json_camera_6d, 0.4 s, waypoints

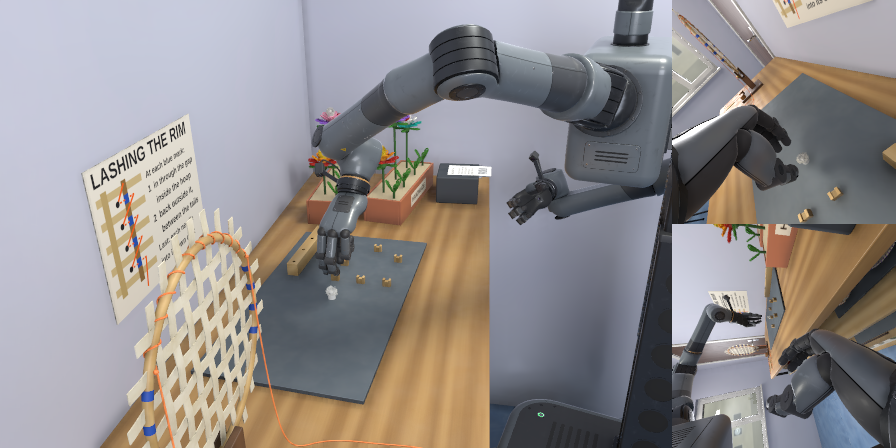R 466 -66 1433, -11 -3 -99, -80 60 7, 50, tips 17 13 124, 27 79 125, 6 80 125, -16 80 121. L -1 75 1172, 3 92 39, 38 -37 85, 30, tips 17 -24 124, 26 -70 125, 6 -70 125, -13 -40 66. Base. Camera 1491, -5 -91 -41
{"right": {"position": [0.466, -0.066, 1.433], "rotation": [-0.589, -0.803, 0.088, -0.800, 0.595, 0.073], "gripper": 0.050, "thumb": [0.017, 0.013, 0.124], "index": [0.027, 0.079, 0.125], "middle": [0.006, 0.080, 0.125], "ring": [-0.016, 0.080, 0.121]}, "left": {"position": [-0.001, 0.075, 1.172], "rotation": [-0.925, -0.121, 0.361, 0.380, -0.367, 0.849], "gripper": 0.030, "thumb": [0.017, -0.024, 0.124], "index": [0.026, -0.070, 0.125], "middle": [0.006, -0.070, 0.125], "ring": [-0.013, -0.040, 0.066]}, "base": [0.000, 0.000, 0.000]}

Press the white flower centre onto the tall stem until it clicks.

{"right": {"position": [0.466, -0.066, 1.434], "rotation": [-0.589, -0.804, 0.089, -0.801, 0.594, 0.072], "gripper": 0.050, "thumb": [0.017, 0.013, 0.124], "index": [0.027, 0.079, 0.125], "middle": [0.006, 0.081, 0.125], "ring": [-0.016, 0.080, 0.121]}, "left": {"position": [0.000, 0.087, 1.172], "rotation": [-0.950, -0.074, 0.302, 0.306, -0.400, 0.864], "gripper": 0.030, "thumb": [0.017, -0.023, 0.124], "index": [0.025, -0.070, 0.125], "middle": [0.006, -0.070, 0.125], "ring": [-0.013, -0.040, 0.066]}, "base": [0.000, 0.000, 0.000]}
